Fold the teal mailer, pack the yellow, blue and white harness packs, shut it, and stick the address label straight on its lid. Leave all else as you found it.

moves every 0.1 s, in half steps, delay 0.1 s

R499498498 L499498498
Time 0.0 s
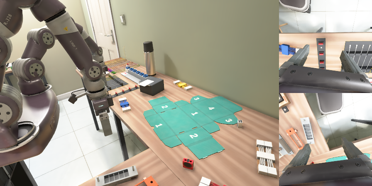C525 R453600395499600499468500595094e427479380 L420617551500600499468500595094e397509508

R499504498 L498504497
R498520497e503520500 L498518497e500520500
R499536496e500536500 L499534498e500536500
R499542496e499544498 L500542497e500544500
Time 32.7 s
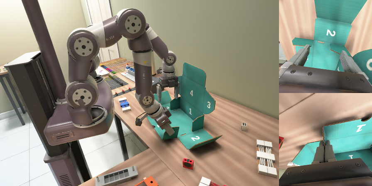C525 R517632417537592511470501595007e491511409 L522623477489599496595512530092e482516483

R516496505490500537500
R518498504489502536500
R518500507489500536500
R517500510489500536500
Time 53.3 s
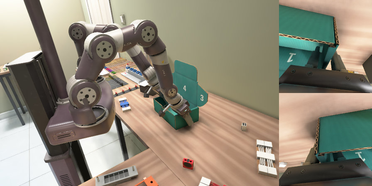C525 R542639442538591515458503590035e498521423 L523635494537591517461498592036e462526486

R501392492494480499500 L497412502533546511500
R503396478492480499540 L497412502532546513536
R512430459493482500540 L498426504528540514500e510430493
R520468443493486500540 L499440508524534515500
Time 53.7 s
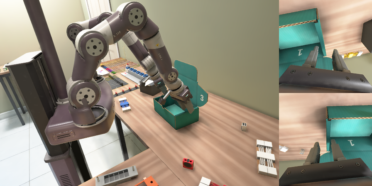C525 R542618440537592516445507584035e491506417 L522618495537589525492476597059e460512484

R523488430496488501540 L501448514521532514500
R524492415494492505540 L497458540521534522500
R525496399487494510540 L492472566524536529500
R529502391482496513523 L492488583520534537500
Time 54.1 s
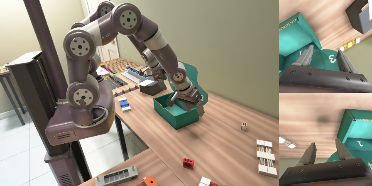C525 R548616424533593514439509579073e487507407 L522608501532590530520463591072e462501485

R530504390484496515500 L494498589513534545500
R529502389485494516500 L502500586505536544500
R528500387485492516500 L512500580497540540500
R528500390486490515500 L524500576488546531500
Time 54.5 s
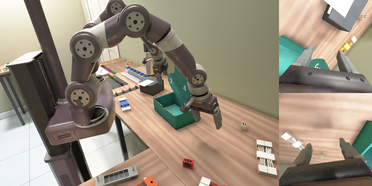C525 R554617402522597506435510575082e494508398 L522607518512595530553468578072e470499493

R529500391488488514500 L535500571484550525500
R529500391490486513500 L545504567480552517500
R530500390491484512500 L545512561480552513500
R530504393493484510500 L532536543477552510500
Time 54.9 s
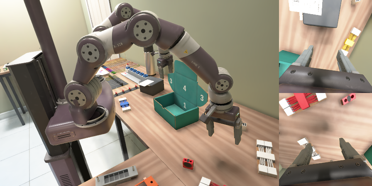C525 R561617379512599501427508568082e500514387 L530608533504599514581489557072e477505505

R528512397496482511500 L516558521477550510500
R518544424497482512500 L505548506484534505500
R508574454500484513500
R500562480499490508500 L497500500500504500500
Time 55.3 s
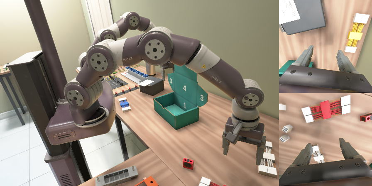C525 R566623361502600501418501558082e508524377 L534617537500600500595500532072e484516515

R498526494
R498502501 L496498501500500500500
hold
hold
